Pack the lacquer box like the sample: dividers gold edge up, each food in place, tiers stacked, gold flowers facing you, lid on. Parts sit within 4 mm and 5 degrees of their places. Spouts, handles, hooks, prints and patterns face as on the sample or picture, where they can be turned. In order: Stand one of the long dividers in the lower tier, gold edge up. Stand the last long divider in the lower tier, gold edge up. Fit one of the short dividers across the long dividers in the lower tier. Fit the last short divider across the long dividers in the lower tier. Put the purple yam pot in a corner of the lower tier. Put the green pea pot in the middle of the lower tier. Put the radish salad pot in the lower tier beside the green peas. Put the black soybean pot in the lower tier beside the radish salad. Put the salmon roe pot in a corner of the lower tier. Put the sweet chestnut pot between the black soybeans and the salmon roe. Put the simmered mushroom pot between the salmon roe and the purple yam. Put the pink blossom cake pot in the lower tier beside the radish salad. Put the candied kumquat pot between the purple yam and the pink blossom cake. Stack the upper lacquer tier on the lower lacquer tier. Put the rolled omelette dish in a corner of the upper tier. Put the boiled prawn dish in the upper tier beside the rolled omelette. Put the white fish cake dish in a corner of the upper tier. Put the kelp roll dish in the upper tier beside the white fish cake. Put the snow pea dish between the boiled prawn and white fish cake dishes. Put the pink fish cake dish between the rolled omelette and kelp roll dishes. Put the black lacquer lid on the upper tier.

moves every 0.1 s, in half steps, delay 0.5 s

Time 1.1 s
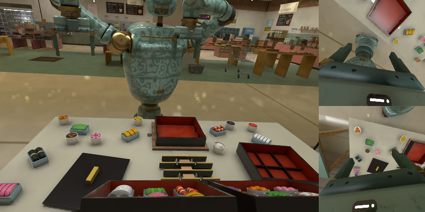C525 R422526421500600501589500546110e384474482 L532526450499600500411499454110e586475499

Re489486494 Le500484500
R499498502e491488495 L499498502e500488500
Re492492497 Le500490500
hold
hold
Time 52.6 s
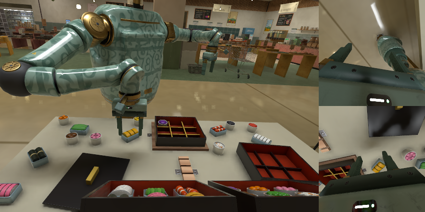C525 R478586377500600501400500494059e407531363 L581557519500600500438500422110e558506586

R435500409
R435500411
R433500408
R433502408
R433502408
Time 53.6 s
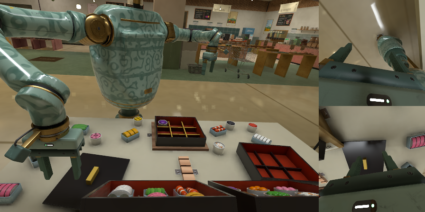C525 R443587328500600500400500494059e390498366 L581557519500600500438500422110e558506586

R461536447
R478538472
R493524489
hold
R502500501
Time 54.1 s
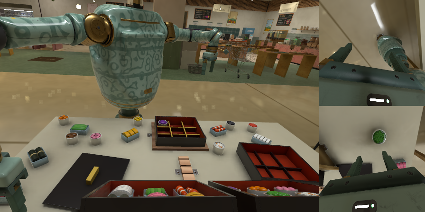C525 R425588304501600500400501494059e393509364 L581557519500600500438500422110e558506586

R500500500
hold
R502502501
R502514501
R502524501
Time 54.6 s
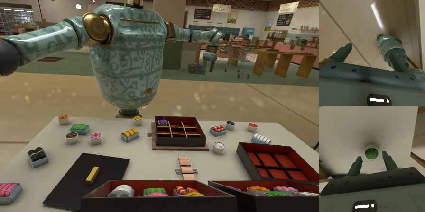C525 R419595296500600500400500493059e398520363 L581557519500600500438500422110e558506586

R502526501
R500520500500500500492
R500512500
R500506500
hold
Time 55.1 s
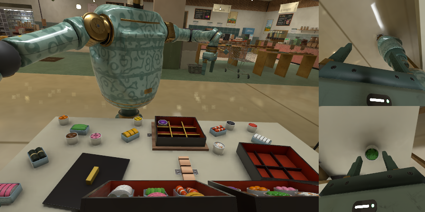C525 R419597296500600500400500493059e399520363 L581557519500600500438500422110e558506586

R500502500
R500500500500500500491
hold
hold
hold
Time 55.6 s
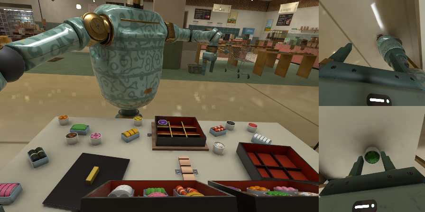C525 R420601296500600500400500493051e401524363 L581557519500600500438500422110e558506586

R501474503
R504448506
R518428521
R537422540
R555436563
R569458578
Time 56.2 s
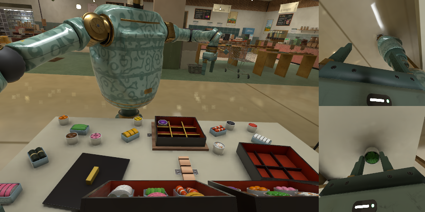C525 R420601296500600500400500493044e401524363 L581557519500600500438500422110e558506586

R575480586
R579492587
R579498587
R577498587
R577498587503500499500
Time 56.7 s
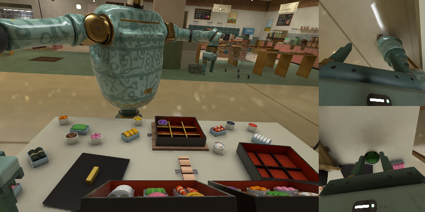C525 R429584306500600499400500493044e393508364 L581557519500600500438500422110e558506586

R577498585
R579498585
R578498583
R575498584
R577498585502502501500
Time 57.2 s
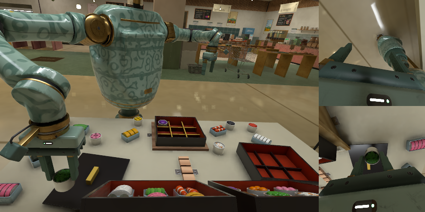C525 R449582328500600499400500494044e391502365 L581557519500600500438500422110e558506586

R577498585
R577500585
R577500585
R577498585
R577498585
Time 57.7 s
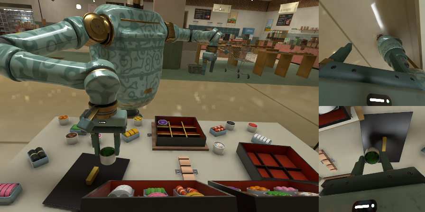C525 R470582351500600500400500493044e397518363 L581557519500600500438500422110e558506586

R575498584
R577498587
R577498585
R577498585e605518520
R577498585503502499500e604516528
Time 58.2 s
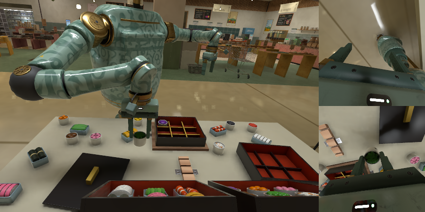C525 R493581375500600500400500494044e423537360 L581557519500600500438500422110e558506586

R575502584e602514536
R572510581e593516544
R560524566e571524547
R543538548e542534545
R521548526
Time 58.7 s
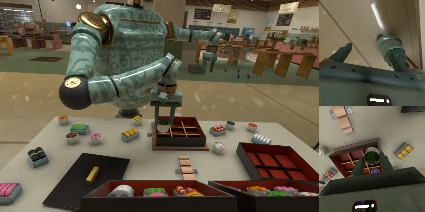C525 R512581395500600499400500494044e446541362 L581557519500600500438500422110e558506586

R506546506
R498530499
hold
R498502499
hold
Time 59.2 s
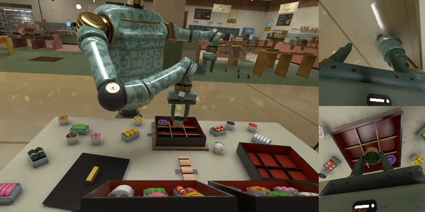C525 R528587413500600500400500494044e468546373 L581558519500600500438500422110e558506586

hold
R498502499500498500500
R498506499
R500516500
R500524500
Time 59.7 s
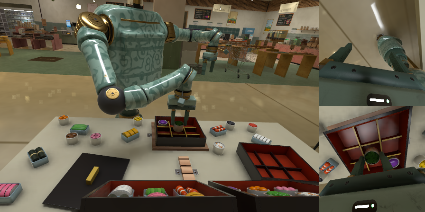C525 R528592413500600500400500494044e466551377 L581557519500600500438500422110e558506586

R500526500
R498522499
R498516499
hold
R500502500
